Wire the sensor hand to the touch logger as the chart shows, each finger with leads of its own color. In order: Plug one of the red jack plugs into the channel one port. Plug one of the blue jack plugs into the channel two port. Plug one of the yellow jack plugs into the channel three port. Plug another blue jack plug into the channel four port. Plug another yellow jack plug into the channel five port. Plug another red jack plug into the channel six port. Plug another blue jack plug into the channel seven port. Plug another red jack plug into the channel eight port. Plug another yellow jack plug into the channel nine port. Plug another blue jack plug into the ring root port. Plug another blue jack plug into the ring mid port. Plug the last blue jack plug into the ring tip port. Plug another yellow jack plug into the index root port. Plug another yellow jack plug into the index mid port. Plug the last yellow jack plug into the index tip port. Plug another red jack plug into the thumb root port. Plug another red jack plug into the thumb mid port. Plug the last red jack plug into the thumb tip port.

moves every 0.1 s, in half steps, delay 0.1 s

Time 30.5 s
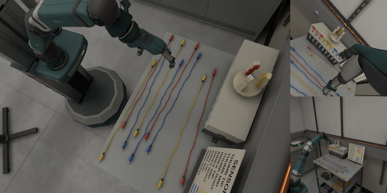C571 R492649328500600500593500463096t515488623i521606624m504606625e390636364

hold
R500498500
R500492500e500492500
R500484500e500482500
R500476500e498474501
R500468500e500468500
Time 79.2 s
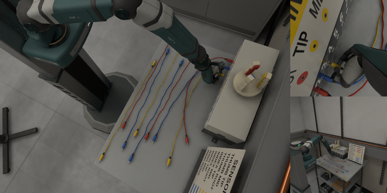C571 R564728345578553534472578444002t519534606i519556609m507546562e474611354

Rt503516491i503484490
Rt503518489i503482488
Rt503520488i504481487
R505498496t503521487i505480486
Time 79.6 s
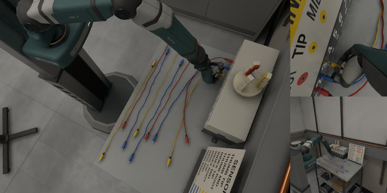C571 R564728345578553534472578444001t519534606i519556609m507546562e474611354

R511496495
R515496494
R516498495i505480485
R518496494
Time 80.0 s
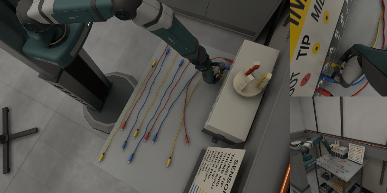C571 R565728345578553534471578444001t519535606i518556609m507546562e474612354

R518494494
R518494494
R515498497
R513496498
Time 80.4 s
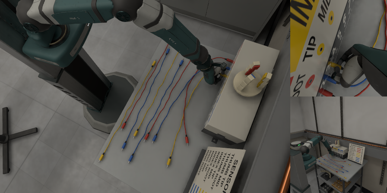C571 R567728344578553534471578444001t519535606i518556609m507546562e475613353

hold
hold
R507498500
R501498502
R498498501500500500500
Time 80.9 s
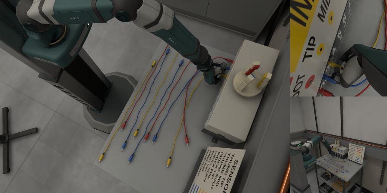C571 R567728344578553534471578444001t519535606i518556609m507546562e475613353

R497498502t503516491i504484489
Rt501506497i501494497
Rt499499500i500501500
Rt499497500i499503500
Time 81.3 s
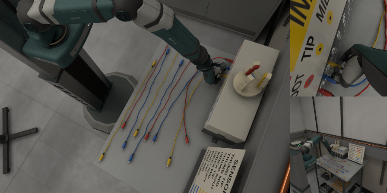C571 R567728344578553534471578445001t520534607i518556609m507546562e475613353

Rt499494500i499505499
Rt499492500i499509499m500499505
Rt499497500i499507499m500499506
Rt499500500i500503499m500500506
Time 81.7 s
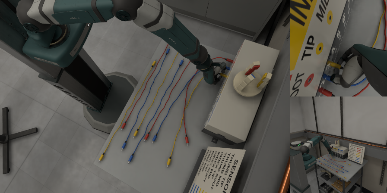C571 R566728344578553534471578444012t518528607i517564608m507545565e474612354

R497500500t499502500m499500506
R482492499i500499500m499499505
R463480500i500499500m500499504
R441464508499498498500
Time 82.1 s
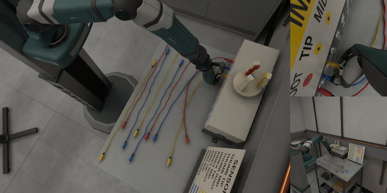C571 R564727344578553534471578444011t517529607i518565608m506544572e473608353

R427454516496492498500
R428452523492482499500m500500501
R436458527486474498500
R449468525483470497500
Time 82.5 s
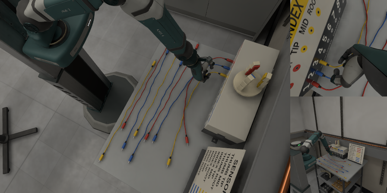C571 R551718347577553537476576440010t517529607i518565608m507544574e469595354

R461478521483470497500
R469486518482470496500
R472490516482470496500
R473494514480470497500
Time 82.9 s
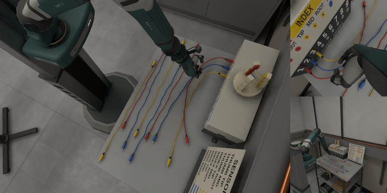C571 R540713352568556547496567426010t517529607i518565608m506544574e465586355

R475496513480470497500
R478496514479470495500
R478498514479470495500
R475502513480472497500
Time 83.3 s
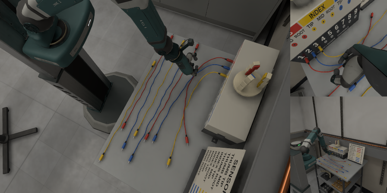C571 R534712355558562553516555418010t517529607i518565608m506544574e464584356

R477502512480472497500
R479504512479472495500
R478506514479472495500
R478506514479472495500
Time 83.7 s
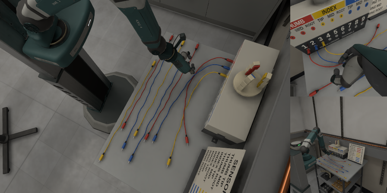C571 R529713357549569554535541416010t517529607i518565608m506544574e464583356

R478506514479472495500
R478510514478472496500
R479512515478472496500
R479516515479474495500
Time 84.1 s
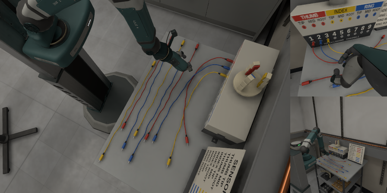C571 R524715359540576551554526420010t517529607i518565608m506544574e464584357

R478518514479474495500
R478522514478474496500
R478528514478474496500
R478542514478474496500
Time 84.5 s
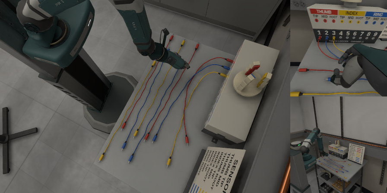C571 R518720362532583545570511429010t517529607i518565608m506544574e467588358

R481552514478474496500
R485556511485482496500
R492550506493492497500
R497530502
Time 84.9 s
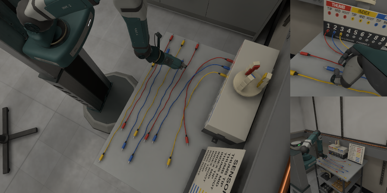C571 R515730364528588538580501440010t517529607i518565608m506544574e471597359

hold
R500500500500500500500
hold
R503500500
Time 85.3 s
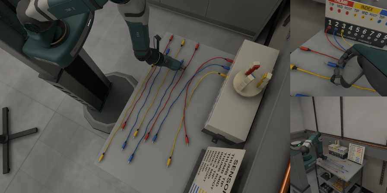C571 R514734364528588538580500441010t517529607i518565608m506544574e472601359

R519508506500498500500
R532518514500496500500
R524522510
R510522503
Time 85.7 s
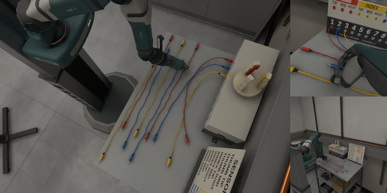C571 R519737366527588538581500442010t517529607i518565608m506544574e473604360

R500518500
R499512498
R500508500
R500508500
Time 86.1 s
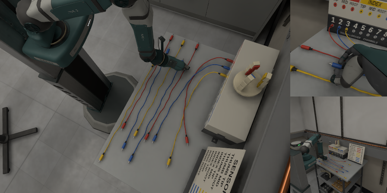C571 R519739366528588538581500442010t518529606i518565608m506544574e474606360

Rt500505500i500495500
hold
hold
Ri500495500
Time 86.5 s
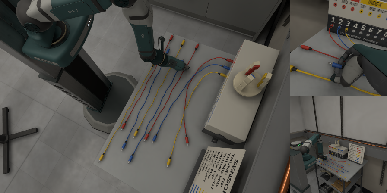C571 R519739366528588538581500442006t518532606i518562608m506544574e474606360

hold
Rt499498500i500495500
Rt499499500i500499500
Rt500507496i501493496m500500498
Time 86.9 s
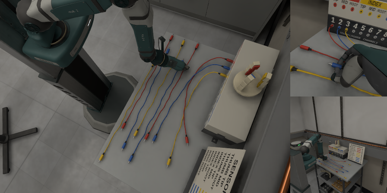C571 R520739366528588538581499442004t518532606i518558608m506544574e474606360

Rt501516493i503487492m500500497
Rt502520489i504482489m500500497
Rt502519489m500500497
Rm500500497
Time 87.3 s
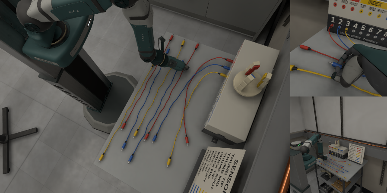C571 R520739366528588538581499442000t519535605i519557607m507544571e474607360

Rt501519489i504482489m500500497
Rt501519488m500500497
Rm500500497
R498504501
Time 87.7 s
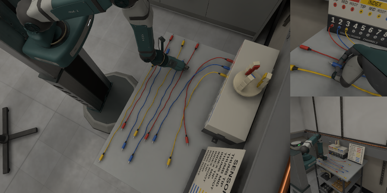C571 R520739366528588538581499442000t519536606i519557607m507544567e474607360

R498490501t501520488i504481488m500500497
R500472500502502503500
R508446494511512505500t501518489i504482489m500501498
R513428488519520506500t501515491i503485491m500501498
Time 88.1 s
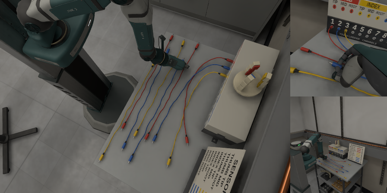C571 R520733365528587540579503439000t518536606i519557608m507544564e472600360

R515434484522526506500t500510494i502489494m500501498
R517452483523528508500t500509495i502490495
R517466483523528508500
R519472481523528508500
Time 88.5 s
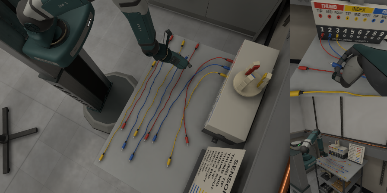C571 R524721362532581548565518426001t518535606i519557608m507545562e467589358

R518478480523530508500
R518482480522530506500
R516486481520528508500
R516490481520530508500
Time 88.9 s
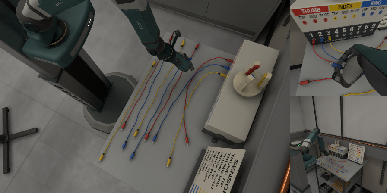C571 R528717359539575553546534418001t518535606i519557608m507545562e465586357

R518490480520530508500
R516492481520530508500t501511494m500500501
R517494483520530508500t501510495
R516498481519530509500t501511494
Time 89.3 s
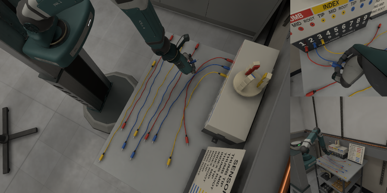C571 R531715356546570554527548416001t518535606i519557608m507545562e464585356

R518500480517532507500t501510495
R518502480517532507500t501511494
R519504479517532507500
R522506479517532507500
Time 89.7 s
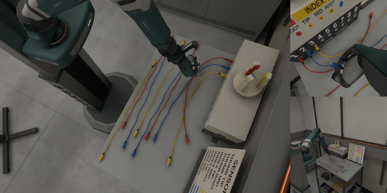C571 R536715351556565551501561421001t518535606i519557608m507545563e465586354

R524512478516532508500t501513493i502488493
R525516477516534508500t502515491i503486491
R533520474515534507500t502517490i502484490
R539526469515532507500t503519488i502482488
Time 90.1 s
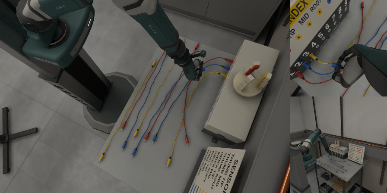C571 R543719346565563544479570432001t518535606i519557608m507545563e468591353

R549536465512530506500t503521487i504481487
R556542462508526504500
R549536469505516504500
R534526478501508502500
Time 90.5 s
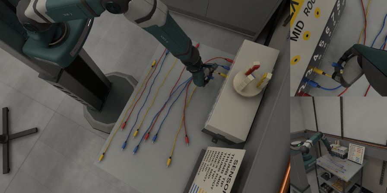C571 R553726340569562536465573442000t518536606i519557608m507545563e471601351

R516512488t503519488i504482488
Rt502517490i503484490m500500499
Rt502513493i503488493
Rt501510495i502491495
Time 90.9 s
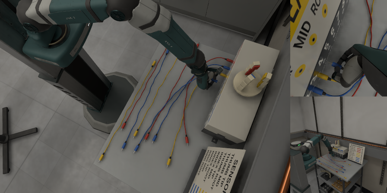C571 R556728338570563535463573443000t518535606i518557608m507545562e473607350

hold
R502500499i502491495
R506504498499500498500
R510506497498498497500
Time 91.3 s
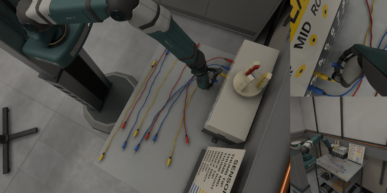C571 R557728338570562535464573442001t518535607i519557608m507545562e473608349

R512504496
R511500495
R508500494
R508500494
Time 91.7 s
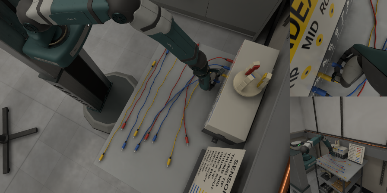C571 R559729337570562535465573442001t518535607i519557608m507545562e473610349

R506498495501506492500
R504496495502512486500
R502496496502510489500m500500501
Rt502512493i502488493
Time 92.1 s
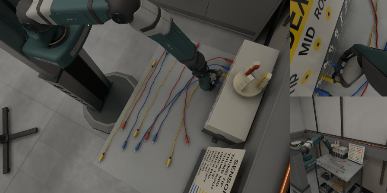C571 R560729336576557532467576444001t518535606i519557608m507545562e473610349

Rt502514492i502487492
Rt503516491i503485491
Rt503518489i503483489
R506498498t503520487i503481487
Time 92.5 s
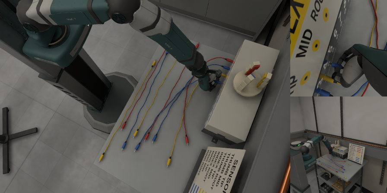C571 R560728336576556532467576445001t518535606i519557608m507545563e473609349

R511498495t503521487i504481487
R515496494
R517496493
R517496493
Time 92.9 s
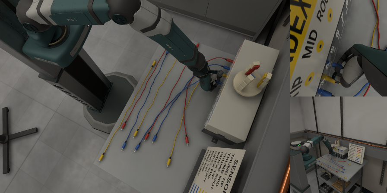C571 R561728335576557532466576445000t517536606i518557608m507545563e473611349

R519494491
R518496494
R516498495
R513498498
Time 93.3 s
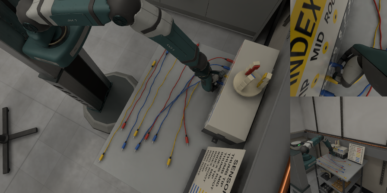C571 R563728335576557531466576445000t517536606i518557608m507545563e473612349

hold
hold
R507498500
R503500500
R498500501
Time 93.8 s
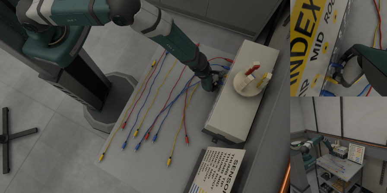C571 R563728335576556531466576445000t517536606i518557608m507545563e473612349

R497500502500500500500t504515491i503484490
Rt501505497i501494497
Rt499499500i499501500
Rt499497501i499503500
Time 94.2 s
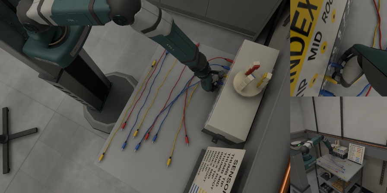C571 R562728335577556531467576445001t518535606i519557608m507545563e473611349

Rt499495501i499505500
Rt499493500i499507499m500499505
R500500500t500496500m500499506
Rt501499499i500502499m500500506
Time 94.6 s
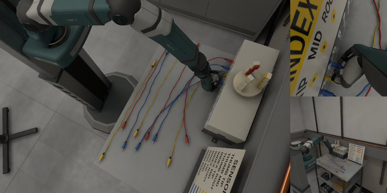C571 R562728335576556531467576445010t517529607i518564608m507544566e473611349

R497498500m500500506
R483490500i500499500m500500505
R464478501
R441462511497496500500m500500502
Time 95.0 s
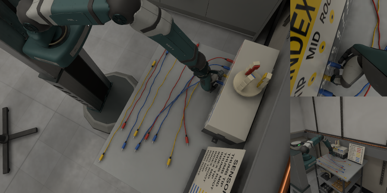C571 R560727335577556531467576445010t518529606i518565607m507544573e472606349

R426450524496490498500
R431452538492482499500
R444460548489472498500
R459472549486468498500
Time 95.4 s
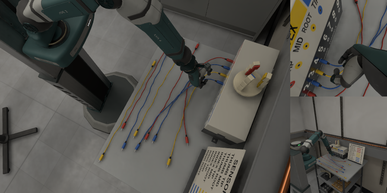C571 R545717341574557536474574438010t518530606i518565607m507544574e467590351

R470480547485466496500
R476486542484466495500
R481490541484466495500
R481494541485468496500
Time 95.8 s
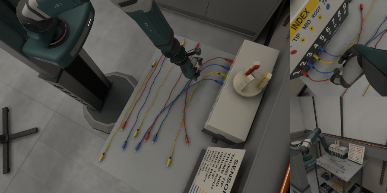C571 R538713350566559547493567426010t518530606i518565607m507544574e465585355

R482496540485468496500
R484498539484468495500
R485498541484468495500
R487500539484468495500
